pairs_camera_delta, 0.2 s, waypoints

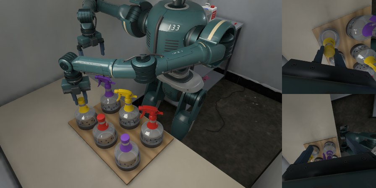R -250 -195 990, 0 76 65, 71 -46 53, 110. L -273 34 867, 2 76 65, 98 -15 15, 32. Base. Camera 748, -1 -76 -65

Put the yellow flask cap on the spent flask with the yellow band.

R: position x=-1 y=+0 z=+0 rotation rx=+0.0 ry=+0.0 rz=+0.0 | L: position x=-1 y=+4 z=+5 rotation rx=+0.9 ry=+22.4 rz=+20.0 grip=-32 | base forward=+0 left=+0 turn_left=+0.0
